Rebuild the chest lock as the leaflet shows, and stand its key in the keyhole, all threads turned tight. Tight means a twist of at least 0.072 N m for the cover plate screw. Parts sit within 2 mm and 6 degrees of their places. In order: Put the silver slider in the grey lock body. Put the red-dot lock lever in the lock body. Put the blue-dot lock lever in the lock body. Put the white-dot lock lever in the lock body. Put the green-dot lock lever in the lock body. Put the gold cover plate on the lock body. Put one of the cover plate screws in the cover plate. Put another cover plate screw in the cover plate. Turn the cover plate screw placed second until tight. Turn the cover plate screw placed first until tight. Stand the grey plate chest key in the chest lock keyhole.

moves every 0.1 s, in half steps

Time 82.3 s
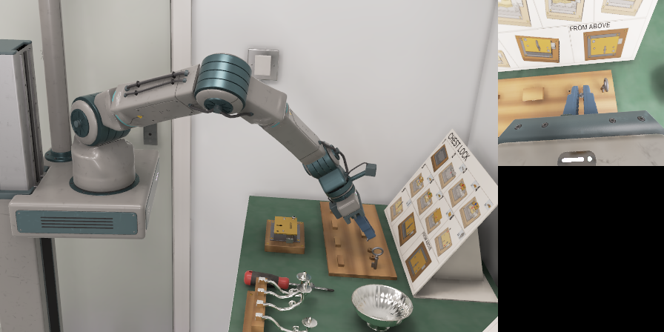C524 R582680567559580496494500400008e491579527

R403466524e456454478
R390488528e460470475
R387496529e466478478
R387500531502502500500e472484480
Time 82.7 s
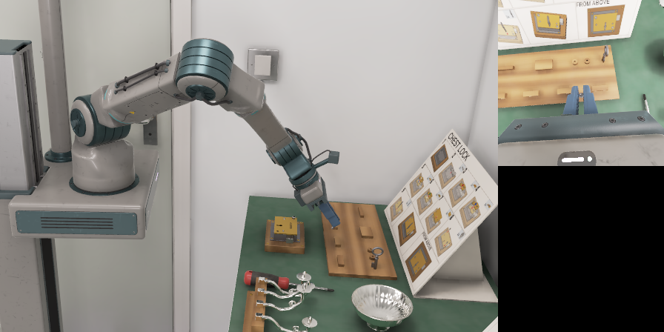C524 R558675573559580496493500400008e482572522

R387502531e477488483
R387504529e483494486
R394506529e488500489
R407512525e498510491
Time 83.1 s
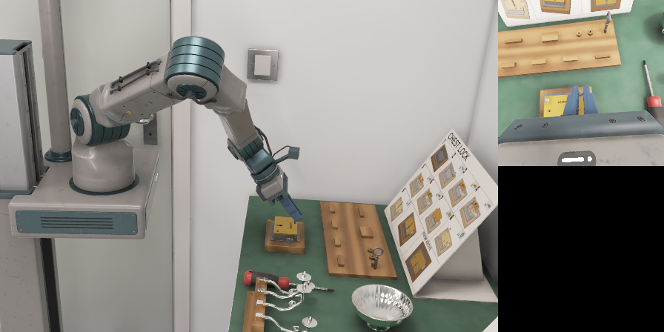C524 R536676578559580496493500400008e478570519

R426518521e508520493
R457524511e513528495
R483526505e515530495
R498518502
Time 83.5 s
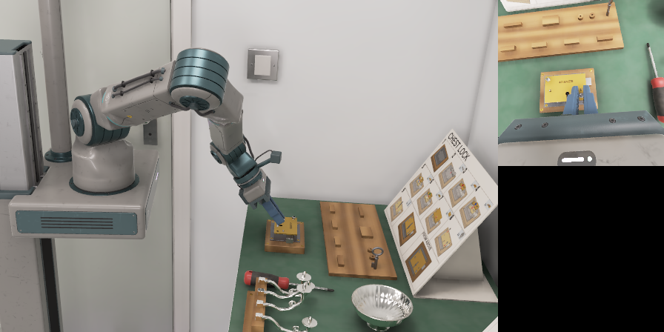C524 R528681581559581496493500400008e480575518

R500508500
hold
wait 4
R500502500
R502506500
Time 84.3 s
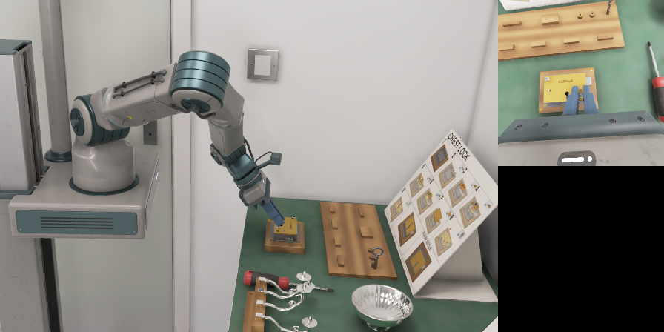C524 R528681580559581496493500400008e481576517

R502508500
R500508500
R498508500500502500500
R498506500
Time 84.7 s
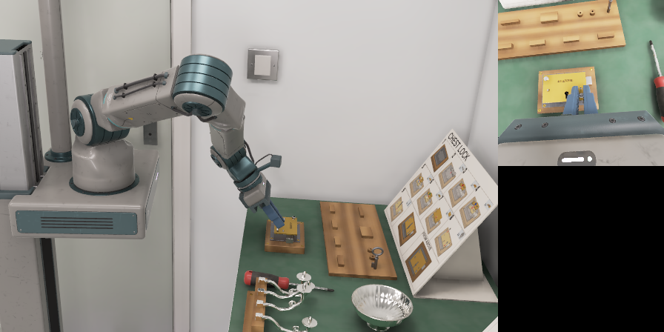C524 R528683581559581496492500400008e482578517

R500506500
R500506500
R500506500
R500504500
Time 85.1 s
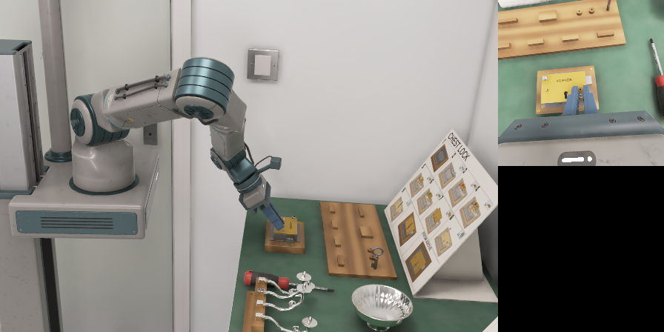C524 R528684580559581495492500400008e483579517

R500504500
hold
hold
hold
R500502500
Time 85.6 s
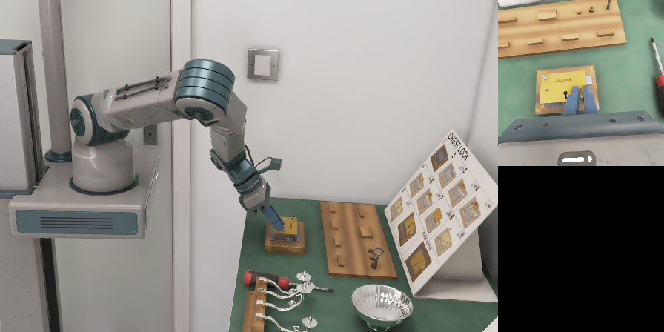C524 R528685580559581495492500400008e483579517

R500504500
hold
R500500500500500500510
R500500500500500500507
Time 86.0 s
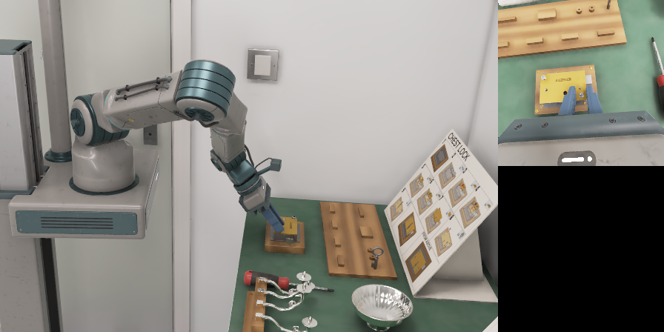C524 R528685580559581495492500400016e483580517

hold
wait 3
R500492500500500502500
R498484500501500506495
R496486499501504515500
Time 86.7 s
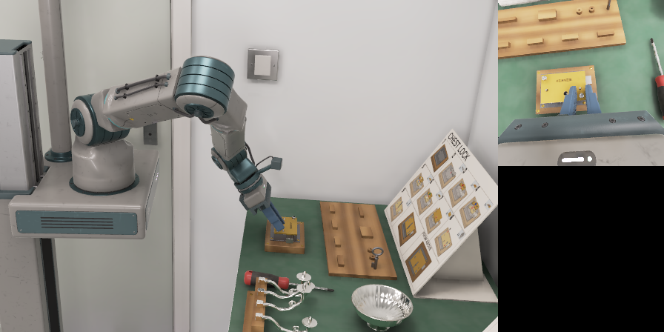C524 R528684580558581495492500400015e482577518

R496492499501506523496e492460519
R498496500502508529500e495460523
R496498499504508531500
R496498499504508531500
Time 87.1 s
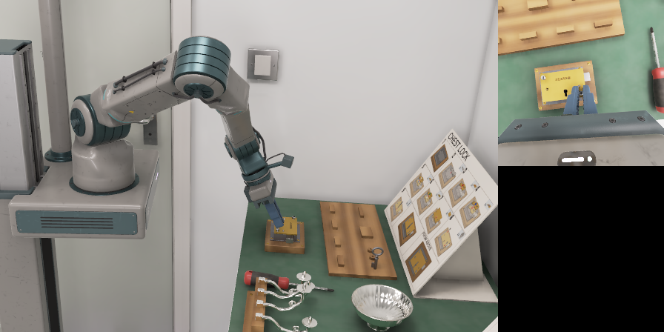C524 R527683580541591494487500401007e481569522

R498500500504508529493
R498500500506508530500
R498502500506510530500e505502505
R498502500506510530500
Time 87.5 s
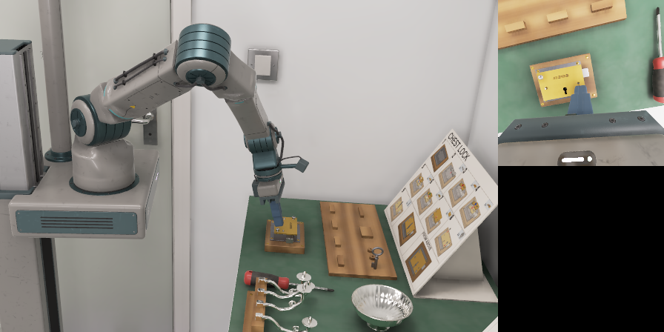C524 R527682580524597496482500402000e482566526

R498504502506508530500
R498504502505506524500
R498506500504504519500
R498506500503504513500
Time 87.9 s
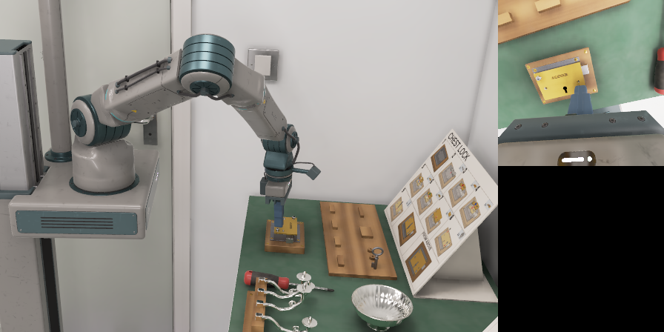C524 R526683581504600499476500403000e484570524

R498506500502502509500
R498504500
hold
hold
hold
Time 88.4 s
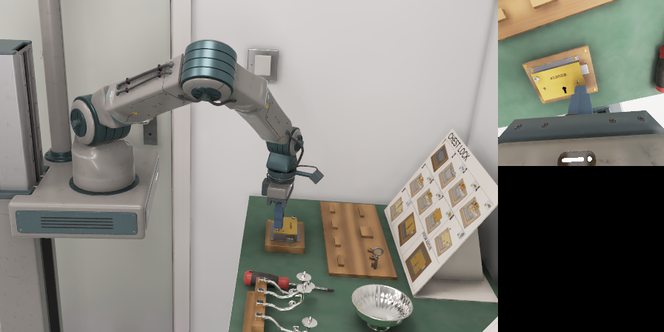C524 R526684581500600500475500403000e484572524

R500500500
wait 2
R500504502
R497510503500502500500
R498514502500510500500
R500514500500526500500
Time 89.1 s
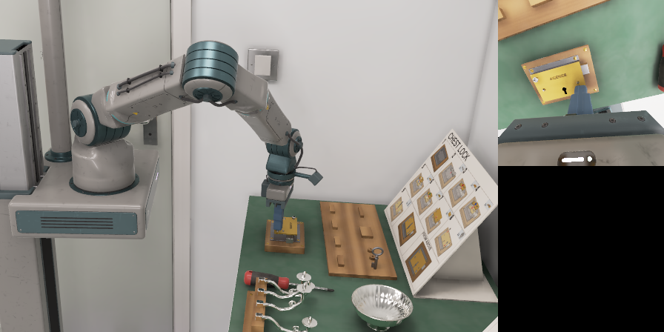C524 R526685581500600500473500404000e485573524

R500512500500562502500e508498512
R500512500500600502500e506490518
R500512500500620500500e507484524
R500512500502624500500
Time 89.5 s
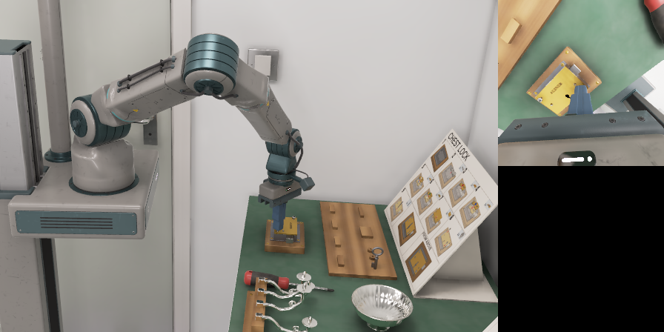C524 R526685581500600500431500428000e486569528

R500512500502624500500
R500512500502626502500
R498514500500626502500e509480537
R498512500500626502500
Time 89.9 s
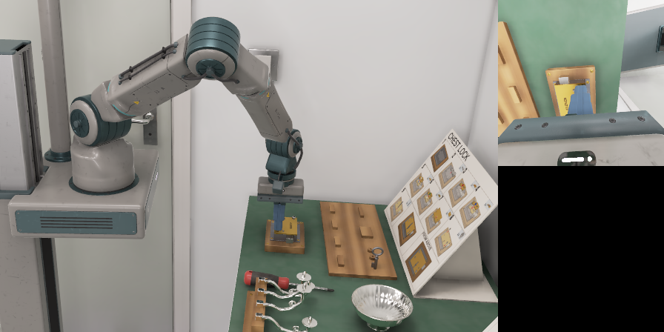C524 R526685581500600500402500517000e486563535

R498514500502624502500
R498514502502624500500
R500514502500624500500e508480547
R500514502500626502500
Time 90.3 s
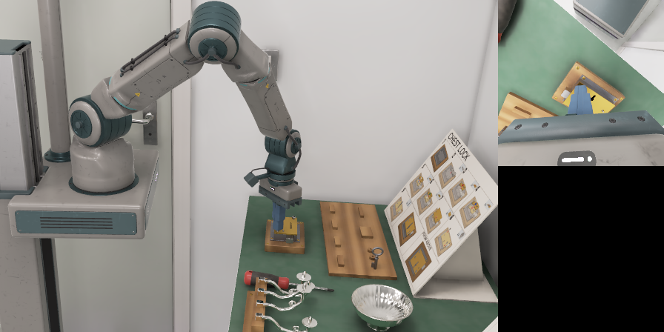C524 R526685581501600500450500586000e486558543

R500514502502626502500
R500514502502624500500
R500514500502624500500e508486551
R500514500502624502500e508490549
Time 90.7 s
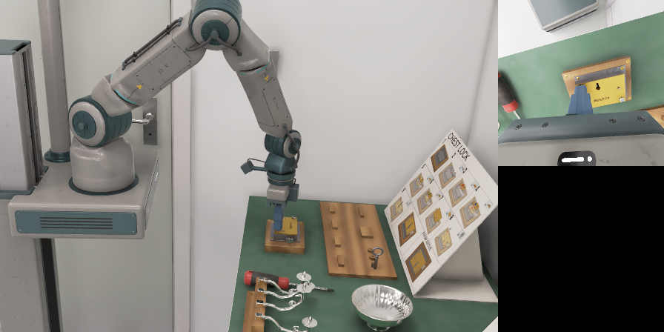C524 R526685581501600500523500597000e487553554

R500514500502626502500e508492551
R500514500500626500500e509492553
R500514500500626500500e507494553
R500514500500624500500e507496553
